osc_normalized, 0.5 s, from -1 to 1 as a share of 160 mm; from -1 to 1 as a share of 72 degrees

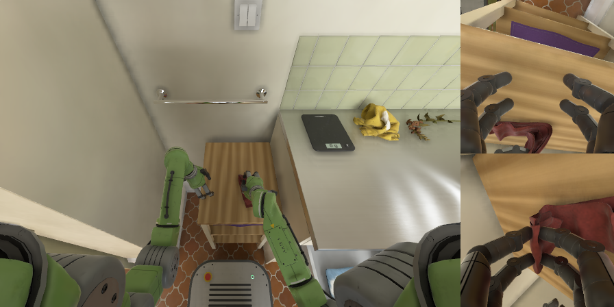R 488 -81 144, 72 11 -68, -69 19 -70, 3, tips 19 -11 145, 18 8 144, -18 9 144, -18 -10 145. L 465 108 124, 7 -30 -95, 97 24 0, 60, tips 18 38 147, 18 -38 146, -18 -38 147, -18 38 147. Base. Head 0 53. Camera 106 0 847, 60 0 -80, 0 -100 0

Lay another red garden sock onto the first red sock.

[-0.069, 0.015, -0.136, -0.148, -0.005, 0.076, 0.78, 0.001, -0.089, 0.023, 0.000, 0.104, 0.030, 0.000, 0.115, 0.031, 0.000, -0.114, 0.032, 0.002, 0.000, -0.001, 0.000, 0.000, 0.000, 0.05, 0.000, 0.000, 0.000, 0.000, 0.000, 0.000, 0.000, 0.000, 0.000, 0.000, 0.000, 0.000, 0.000, 0.000, 0.000, 0.000, 0.000]
